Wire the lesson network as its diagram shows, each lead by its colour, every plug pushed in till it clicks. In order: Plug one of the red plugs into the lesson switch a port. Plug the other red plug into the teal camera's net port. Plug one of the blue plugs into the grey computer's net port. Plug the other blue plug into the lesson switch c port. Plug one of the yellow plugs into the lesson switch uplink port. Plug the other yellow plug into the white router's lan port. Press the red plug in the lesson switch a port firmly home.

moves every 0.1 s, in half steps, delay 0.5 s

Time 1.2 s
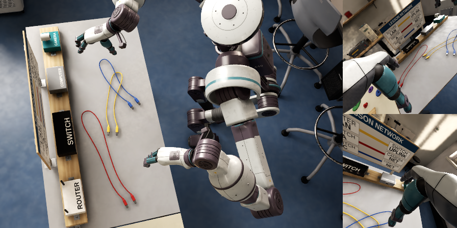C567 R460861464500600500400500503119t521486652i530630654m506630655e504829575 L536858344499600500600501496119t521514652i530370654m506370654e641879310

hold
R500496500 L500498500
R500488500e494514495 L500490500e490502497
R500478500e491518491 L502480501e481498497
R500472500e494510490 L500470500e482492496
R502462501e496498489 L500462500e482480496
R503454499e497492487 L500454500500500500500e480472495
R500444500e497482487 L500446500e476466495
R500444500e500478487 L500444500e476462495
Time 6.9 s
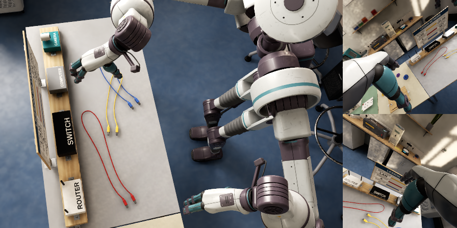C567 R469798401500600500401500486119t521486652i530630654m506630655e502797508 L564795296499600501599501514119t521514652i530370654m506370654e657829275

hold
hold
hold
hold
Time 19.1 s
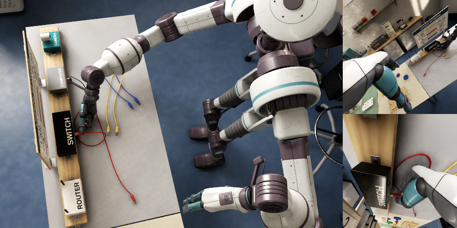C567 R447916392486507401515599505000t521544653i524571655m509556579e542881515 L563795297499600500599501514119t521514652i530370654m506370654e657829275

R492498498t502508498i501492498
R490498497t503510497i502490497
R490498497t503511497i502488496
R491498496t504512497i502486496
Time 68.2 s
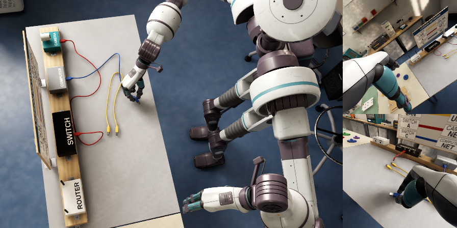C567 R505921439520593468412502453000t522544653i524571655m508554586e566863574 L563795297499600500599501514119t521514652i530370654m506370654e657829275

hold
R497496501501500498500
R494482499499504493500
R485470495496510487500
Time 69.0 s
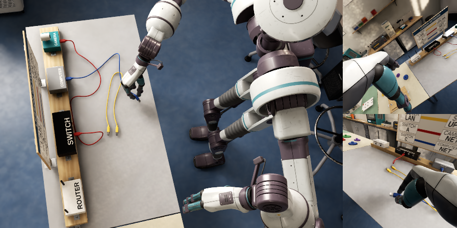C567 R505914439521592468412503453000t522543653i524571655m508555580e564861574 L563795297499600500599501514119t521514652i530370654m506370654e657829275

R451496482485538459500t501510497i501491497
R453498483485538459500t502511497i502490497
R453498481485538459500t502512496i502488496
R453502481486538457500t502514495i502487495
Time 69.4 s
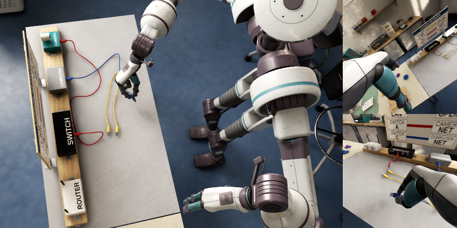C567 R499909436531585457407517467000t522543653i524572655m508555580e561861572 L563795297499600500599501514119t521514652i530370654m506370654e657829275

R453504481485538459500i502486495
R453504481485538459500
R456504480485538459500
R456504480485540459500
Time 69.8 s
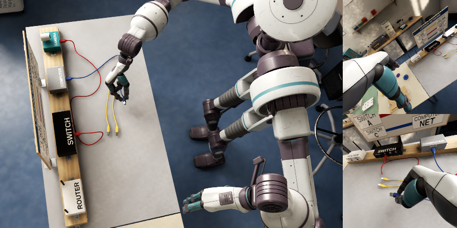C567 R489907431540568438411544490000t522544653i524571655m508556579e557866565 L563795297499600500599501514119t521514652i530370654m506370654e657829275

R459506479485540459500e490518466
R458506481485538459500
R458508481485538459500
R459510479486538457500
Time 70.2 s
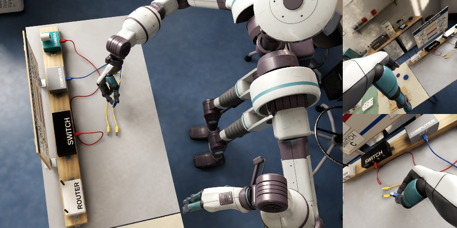C567 R479907426539547420428570506000t522544653i524571654m508556579e554871556 L563795297499600500599501514119t521514652i530370654m506370654e657829275

R460510478486538457500
R458510477485538459500
R456514476487538460500
R453516477486536462500
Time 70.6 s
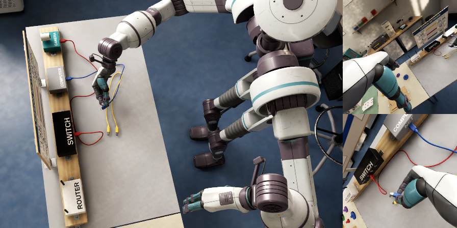C567 R470907422525526407456589513000t522544653i524571654m508556579e553875549 L563795297499600500599501514119t521514652i530370654m506370654e657829275

R453522477487532467500
R454528480491526473500
R461530485495516484500
R469528491
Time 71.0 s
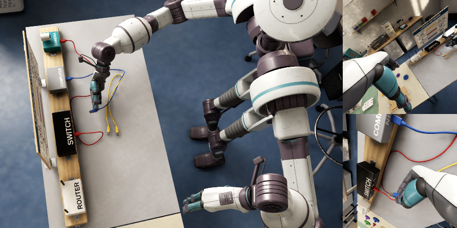C567 R460909417504511401490599510000t522544653i524571654m508556579e552880540 L563795297499600500599501514119t521514652i530370654m506370654e657829275

R482518496
Rt502512497i502488496
R500500500t501508498i501492498
Rt501505499i501495499
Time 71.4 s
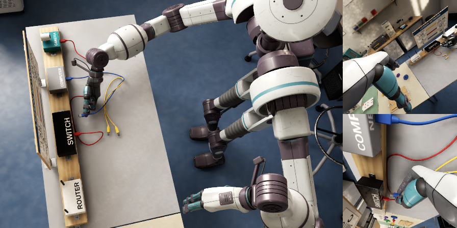C567 R449913412484504401514599502000t522544653i524571654m508556579e550883530 L563795297499600500599501514119t521514652i530370654m506370654e657829275

Ri501494498
R496496496505500498500
R491494491508498497500
R487494489t501507498
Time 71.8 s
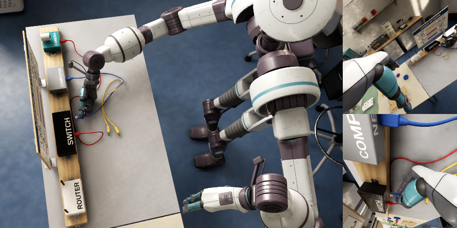C567 R446917411483504401515599501000t523544653i524571655m508556579e548883526 L563795297499600500599501514119t521514652i530370654m506370654e657829275

R487502494t501506498
R488500496502500501500
R489498499
R494500499
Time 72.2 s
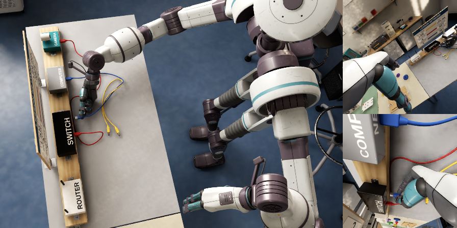C567 R445916411483506402515599504000t523543653i524571655m508556579e548883526 L563795297499600500599501514119t521514652i530370654m506370654e657829275

R494502499
R493498496
R493498496
R493498496t502508498i501493498
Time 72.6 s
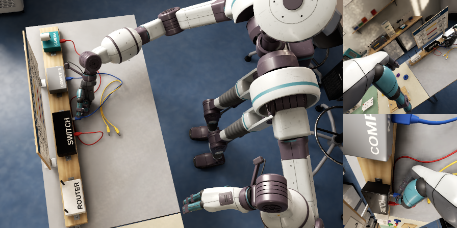C567 R443916409484508402515599505000t523544653i524572655m508556579e544881523 L563795297499600500599501514119t521514652i530370654m506370654e657829275

R491498496t502506499i501494499
R491498496t502507498i501492498
R491498496t503508498i502490497
Rt502506498i501492497
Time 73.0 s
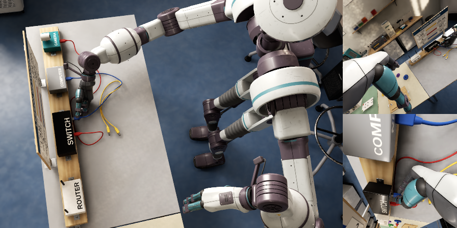C567 R442916409484508402515599506000t522544653i524572655m508556579e543881522 L563795297499600500599501514119t521514652i530370654m506370654e657829275

Rt503508498i501490497
Rt503509497i501489496
Rt503511497i502487496
Rt504513496i503485495
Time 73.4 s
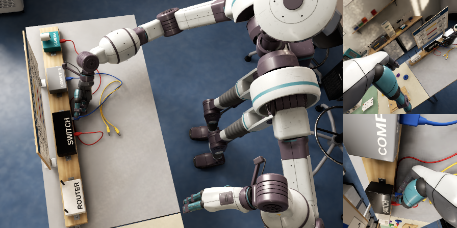C567 R440916409484508402515599506000t521545653i524572655m509556579e543880521 L563795297499600500599501514119t521514652i530370654m506370654e657829275

R497500496
R498502495
R496500494
R494500495
R491500496
R493500496
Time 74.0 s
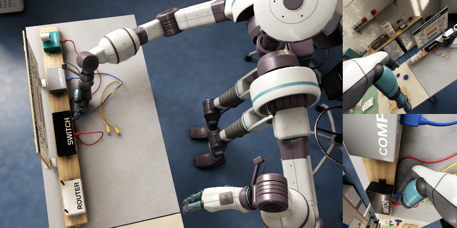C567 R440916409484508402515599506000t521545652i524572655m509556579e542880521 L563795297499600500599501514119t521514652i530370654m506370654e657829275

R493500496
Re492492498
hold
hold
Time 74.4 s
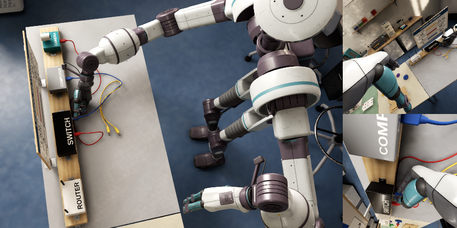C567 R440916409484508402515599506000t522545652i525572655m508556579e542880520 L563795297499600500599501514119t521514652i530370654m506370654e657829275

R496500496
hold
Rt504509498i501488496
R498500499t501503499i500496499
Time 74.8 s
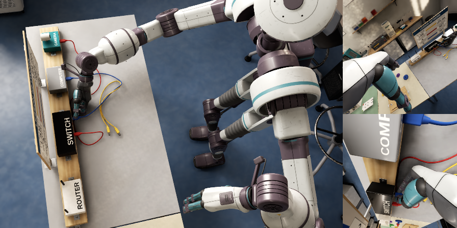C567 R439916408484508402515599506000t521545652i525572655m508556579e541879520 L564795297499600500599501514119t521514652i530370654m506370654e657829275

R502502501t500499500i500501500
R502502501499500497500
R504500500i500501500
R513500502500500500500t500499500i500501500
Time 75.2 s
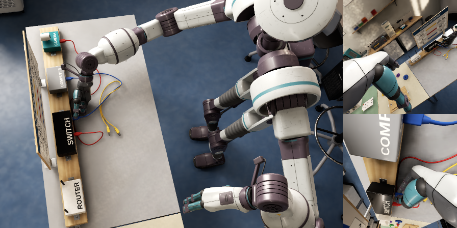C567 R439916408484508402515599506000t521545652i525572655m508556579e541879520 L563795297499600500599501514119t521514652i530370654m506370654e657829275

R521500504t500497500i500503500
R522500504
R518498504
Ri499501500m500501504
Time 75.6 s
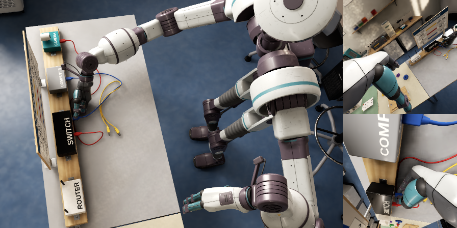C567 R439916409484508402516599505001t521543653i525573655m508556579e542879521 L563795297499600500599501514119t521514652i530370654m506370654e657829275

R502502501t501499501i499501500m500498509
Rm500499506
Rt501499501m500499508
Rt500502500i500497500m500500507
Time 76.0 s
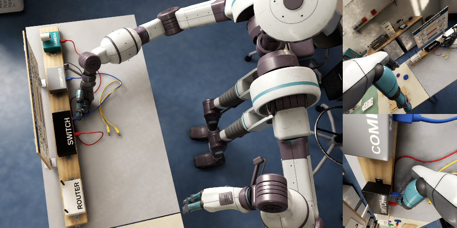C567 R443916409484508402516599505005t521541653i525576655m508556579e544881523 L563795297499600500599501514119t521514652i530370654m506370654e657829275

R501500498t500506500i500494500
R499502497
Rt500506500i501494500
Rt500503500i501494500
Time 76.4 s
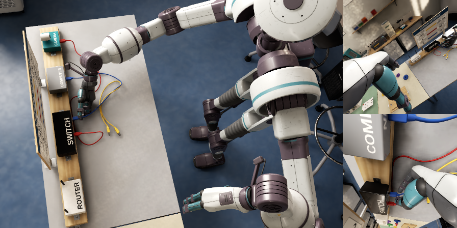C567 R444916409484508402516599505006t521540653i524577655m509555586e545881524 L563795297499600500599501514119t521514652i530370654m506370654e657829275

Rt500500499i501494500
Rt501508497i501491497
R498498499t503522493i504479492m500499497
R495496497t504533488i506470486m500499496
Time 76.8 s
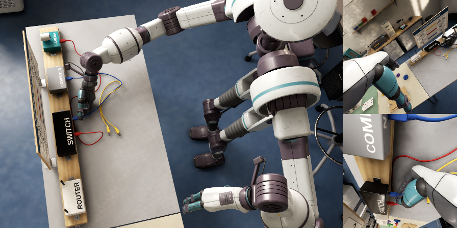C567 R444916409484508402516599505000t521544654i524573655m509555592e545881523 L563795297499600500599501514119t521514652i530370654m506370654e657829275

R493494496t503525491i504476490
R488494496i503476490m500500496
R487496496t504526490i505473488m500500496
R484496496499500502500t505529488i505469486m500500496
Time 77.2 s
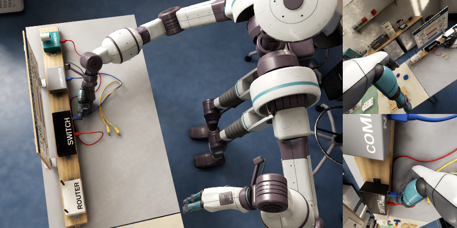C567 R444917409484508402516599505000t521544653i525568656m509555593e545881523 L563795297499600500599501514119t521514652i530370654m506370654e657829275

R480492495t505531486i504466483m500500496
R480494495t506532485i506464482m500500496
Rt507532486m500500496
Rm500500497
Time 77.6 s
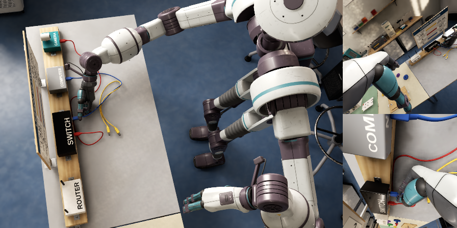C567 R444916409485508402516598506000t520548653i525569656m509554588e544881523 L563795297499600500599501514119t521514652i530370654m506370654e657829275

Rm500501497
hold
R490496497t507531486i507464483m500501499
R495498497500502500500t506521491i505474488m500500502
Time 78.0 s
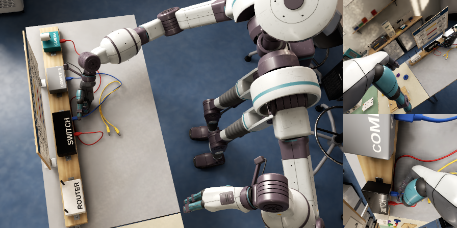C567 R442916409485508401516599506000t518550652i524570656m509554583e543880522 L564795297499600500599501514119t521514652i530370654m506370654e657829275

R500500500t504502498i501494497m500499505
R500500500500500500500t503489501i499507499m500499511
Rt503487501i499510499m500500507
R499500502t503487501i499511499m500500504
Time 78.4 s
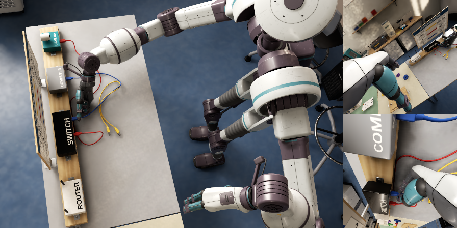C567 R442916408485508401516598506000t518550652i524570656m509555579e543880521 L564795297499600500599501514119t521514652i530370654m506370654e657829275

R502500501t500494500i499506500m500500503
R504500504t500499500i500501500m500500503
R505500507i500499501
R508498520m500500503
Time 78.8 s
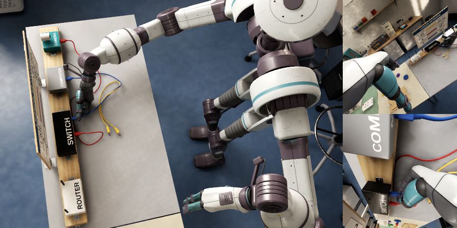C567 R442916408485509402517598506000t520544652i524573655m509554587e543880522 L563795297499600500599501514119t521514652i530370654m506370654e657829275

R513494531m500500502
R523484538
R531470536500498500500
R534452530503494508500
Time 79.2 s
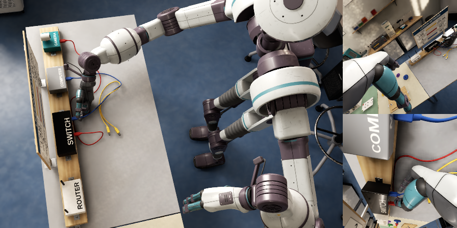C567 R443916409485509402517598506012t522536653i523581654m509554590e543880522 L563795297499600500599501514119t521514652i530370654m506370654e657829275

R538444519505486516500
R533458505513476527500e493476537
R524480496517468538500
R519494489519464543500
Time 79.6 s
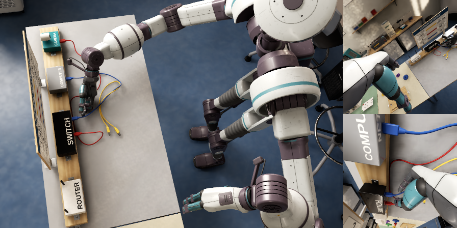C567 R447914415484509402517598506010t522536653i523579655m509554593e546881528 L563795297499600500599501514119t521514652i530370654m506370654e657829275

R518498487521464544500
R516498486521464544500
R518502487521466544500
R517502488521466544500
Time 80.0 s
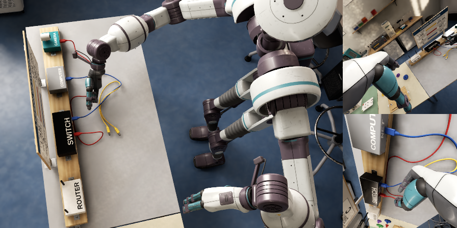C567 R453905419492513401505599512010t522536653i523579655m509554593e548878538 L563795297499600500599501514119t521514652i530370654m506370654e657829275

R518502487522466542500
R517502484522466542500
R517504484519466543500e487482507
R519506485519466543500
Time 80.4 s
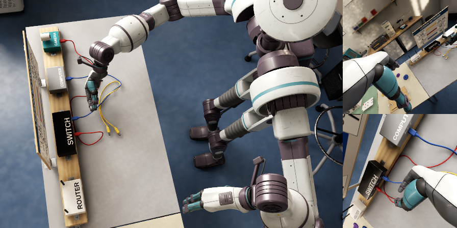C567 R459905416514530406464590524010t522536653i523579655m509554593e545874540 L563795297499600500599501514119t521514652i530370654m506370654e657829275

R519506485521466544500
R520506483521466544500
R520506483521466544500
R520506483520466541500
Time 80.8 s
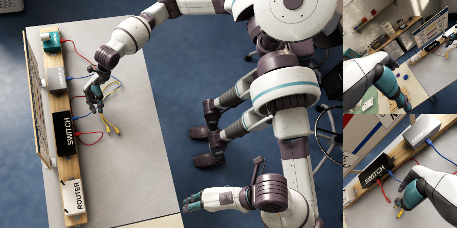C567 R463907414524550417432570523010t522536653i523579655m509554593e543871541 L563795297499600500599501514119t521514652i530370654m506370654e657829275

R520506483518468540500
R518506487516472535500e495490506
R517506488514476529500
R511504492511482523500
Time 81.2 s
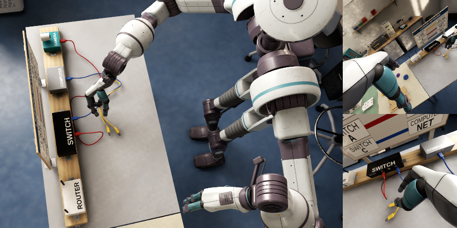C567 R467909411524570432410541511010t522536653i523579655m509554593e541868542 L563795297499600500599501514119t521514652i530370654m506370654e657829275

R510506494507486517500
hold
R501500498501498503500
hold
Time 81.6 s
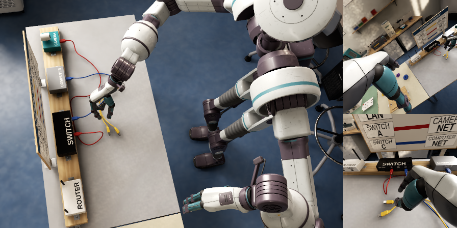C567 R470911408516584447401514493010t522536653i523579655m509554593e540866543 L563795297499600500599501514119t521514652i530370654m506370654e657829275

hold
R502506492
R504512482
R508522475
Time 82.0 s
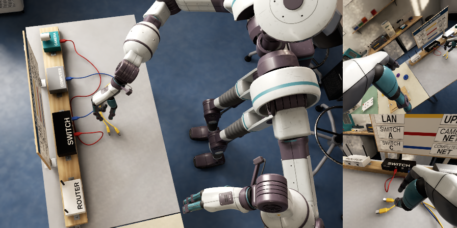C567 R472912408511587453401505485010t522536653i523579655m509554593e540866543 L563795297499600500599501514119t521514652i530370654m506370654e657829275

R510526471
R509532473
R508534475
R505532485e501510485
R502528492e500506491
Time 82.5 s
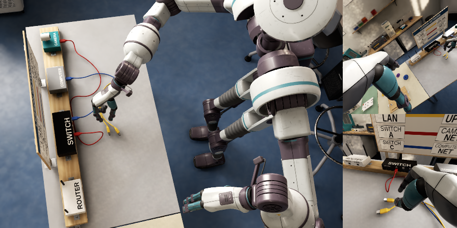C567 R472912406511587453401505485010t522536653i523579655m509554593e540867542 L563795297499600500599501514119t521514652i530370654m506370654e657829275

R499520497500498500500e503506495
R501516498e504506496
Re503502499
hold
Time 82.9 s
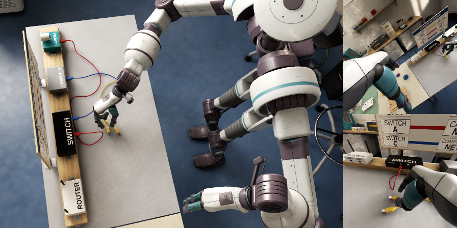C567 R474919400511587453401505485010t522536653i523579655m509554593e540871536 L563795297499600500599501514119t521514652i530370654m506370654e657829275

hold
hold
Rt500501500i500498500
Rt499504500i500495500
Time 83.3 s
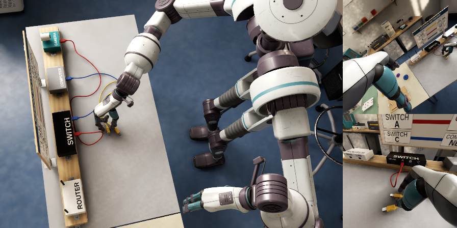C567 R474924399512587453401505484010t522536653i523579655m509554593e541872535 L563795297499600500599501514119t521514652i530370654m506370654e657829275

hold
Rt500504500i501494500
Rt500504500i501494500
Rt500504500i501494500
Rt500504500i500494500
Rt500502499i500496498
